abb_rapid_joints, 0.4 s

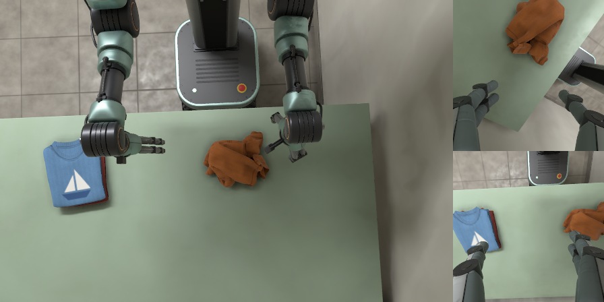R joints 16 -2 99 -2 -115 -90, 488 -228 267, 0 0 -100, 0 100 0, 126, tips 0 -75 146, 12 74 147, -12 74 147. L joints 11 -9 94 -9 -105 26, 476 186 209, 0 0 -100, -89 -45 0, 98, tips 0 59 146, 12 -57 147, -12 -57 147. Torso joints 945. Base. Camera 568 10 1215, -6 1 -100, 5 100 1
T_ROB_R: MoveAbsJ [16.0,-1.9,99.3,-2.1,-115.3,-90.4], vmax, fine, tool0;
T_ROB_R: g_MoveTo 126.1;
T_ROB_R: Set_thumb [0.0,-74.9,145.6];
T_ROB_R: Set_index [11.5,73.6,146.7];
T_ROB_R: Set_middle [-11.5,73.6,146.7];
T_ROB_L: MoveAbsJ [11.3,-9.1,94.1,-9.4,-105.3,26.3], vmax, fine, tool0;
T_ROB_L: g_MoveTo 98.0;
T_ROB_L: Set_thumb [0.0,58.5,145.7];
T_ROB_L: Set_index [11.5,-56.6,146.7];
T_ROB_L: Set_middle [-11.5,-56.6,146.7];
Set_torso [945.0];
Set_base [0.0,0.0,0.0];

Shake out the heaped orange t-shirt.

T_ROB_L: MoveAbsJ [11.3,-9.9,92.4,-10.1,-103.7,12.3], vmax, fine, tool0;
T_ROB_L: g_MoveTo 88.2;
T_ROB_L: Set_thumb [0.0,55.1,145.6];
T_ROB_L: Set_index [11.5,-50.2,146.6];
T_ROB_L: Set_middle [-11.5,-50.2,146.6];
Set_base [0.1,0.0,0.0];
